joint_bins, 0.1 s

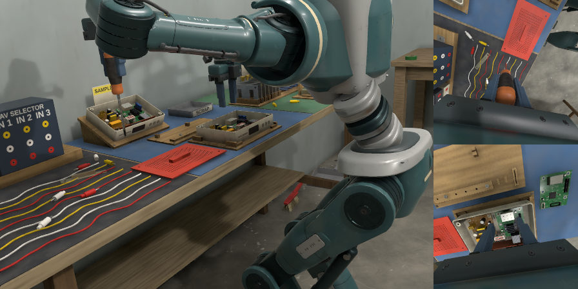R joints 98 25 -99 107 -84 83 -100, 402 -54 89, -1 0 -100, 0 -100 0, 47. L joints 119 70 -94 103 -74 110 -47, 397 365 255, -1 -1 -100, -99 -13 1, 29. Torso joints 290. Base. Camera -393 970 376, 61 -73 -31, -78 -62 -8

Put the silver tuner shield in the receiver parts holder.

126 128 127 128 126 127 128 109 128 128 128 128 128 128 128 0 128 128 128 128
